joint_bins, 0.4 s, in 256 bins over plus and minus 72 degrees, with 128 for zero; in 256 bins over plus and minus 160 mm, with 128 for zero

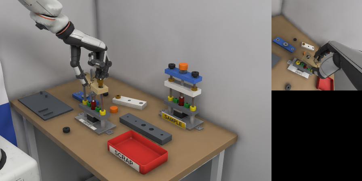R joints -21 1 128 -60 37 59, 550 100 183, -3 -14 -99, 98 -19 -1, 37, tips 20 39 176, 34 97 177, 9 97 177, -15 61 79, -31 60 72. Torso joints 531. Base. Camera -166 -754 651, 67 61 -42, 66 -75 -1

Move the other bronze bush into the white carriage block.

130 131 131 123 118 133 42 128 128 128 128 129 128 128 128 128 128 128 128 128 128 128 128 128 128 128
